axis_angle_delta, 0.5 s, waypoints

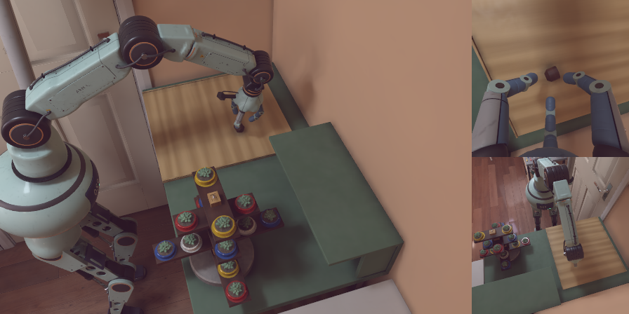R 565 158 85, -21 19 -96, 50 87 6, 48, tips 0 -32 147, 28 16 147, -28 16 147. Base. Camera 473 -899 1130, 4 65 -76, 99 -11 -4

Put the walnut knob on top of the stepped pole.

position: 0.2 -0.6 -1.5; rotation: 0.80 0.11 -0.59 20.3; index: 0.0 0.0 0.0; middle: 0.0 0.0 0.0
